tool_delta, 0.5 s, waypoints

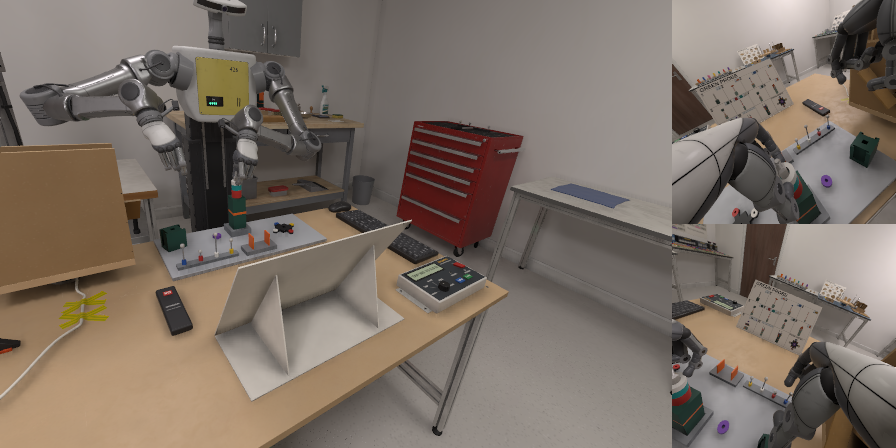R -423 303 932, 21 97 15, 60 0 -80, 22, tips 15 24 122, 17 77 123, 7 47 80, -11 43 71. L -301 362 1055, -25 96 -12, -46 -1 89, 15, tips 16 -29 122, 18 -72 123, 7 -49 67, -11 -47 60. Base. Camera 557, 4 42 91, 100 -10 0

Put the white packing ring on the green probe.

R496496484494499523511t498493502i499507502m500500499r500500499 L499499498500500500502t500502500i500499501m500500500r500501500 B500500500
